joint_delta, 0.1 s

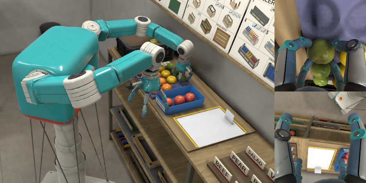R joints 111 57 -84 95 -64 92 151, 449 -177 285, 0 0 -100, 0 100 0, 126, tips 0 -73 123, 72 0 123, 0 72 123, -72 0 123. L joints 68 62 -68 78 -103 88 -69, 536 430 53, 1 22 -97, -15 -96 -22, 51, tips 0 31 122, 30 0 123, 0 -33 123, -34 0 122. Torso joints 453. Base. Camera 605 -1138 1011, -17 80 -57, 97 23 4

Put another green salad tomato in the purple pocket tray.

R500501500501500500500500m500500500 L513511505511509517501511t500508500i509500500m500492500r492500500 B500500500
